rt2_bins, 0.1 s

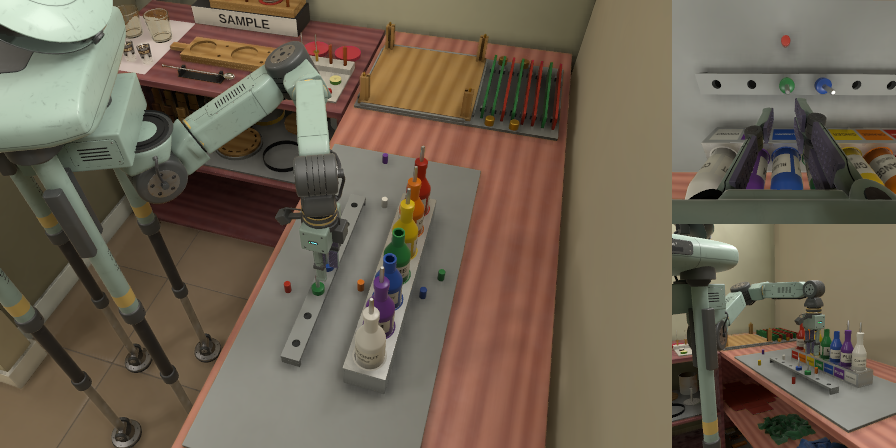R 565 -230 135, 1 0 -100, 40 92 0, 27. Base. Camera 554 -883 981, 4 67 -74, 99 -10 -4

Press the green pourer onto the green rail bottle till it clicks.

0 125 130 116 128 128 128 198 128 128 128
